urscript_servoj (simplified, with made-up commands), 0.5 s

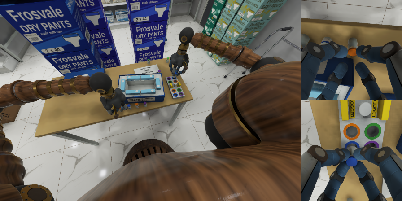R joints 75 80 -90 114 81 -94 4, 588 -430 82, 0 1 -100, 82 57 0, 17, tips 0 -18 179, 18 0 180, 0 18 179, -18 -1 180. L joints 37 83 -97 139 72 -92 56, 453 62 82, 14 -1 -99, -68 73 -10, 29, tips 0 24 179, 24 0 179, 0 -24 179, -24 0 179. Torso joints 245. Base. Camera 99 -26 673, 47 -18 -87, -36 -93 0
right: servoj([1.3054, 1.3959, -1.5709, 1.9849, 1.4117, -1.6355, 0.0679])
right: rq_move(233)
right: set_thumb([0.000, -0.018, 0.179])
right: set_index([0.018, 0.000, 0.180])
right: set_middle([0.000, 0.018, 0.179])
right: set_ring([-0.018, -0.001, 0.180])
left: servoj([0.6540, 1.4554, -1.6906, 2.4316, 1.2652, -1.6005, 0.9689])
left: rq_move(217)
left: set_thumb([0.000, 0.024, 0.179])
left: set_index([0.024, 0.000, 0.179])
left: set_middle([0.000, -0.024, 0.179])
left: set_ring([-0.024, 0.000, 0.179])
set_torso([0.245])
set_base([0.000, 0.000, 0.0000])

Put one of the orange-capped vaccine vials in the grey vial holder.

right: servoj([1.3043, 1.3947, -1.5729, 1.9870, 1.4077, -1.6343, 0.0715])
right: rq_move(253)
right: set_thumb([0.000, -0.015, 0.178])
right: set_index([0.010, 0.000, 0.176])
right: set_middle([0.000, 0.012, 0.175])
right: set_ring([-0.010, 0.001, 0.176])
left: servoj([0.6545, 1.4544, -1.6928, 2.4312, 1.2629, -1.5999, 0.9681])
left: set_middle([0.000, -0.025, 0.179])
set_base([0.000, 0.000, -0.0003])
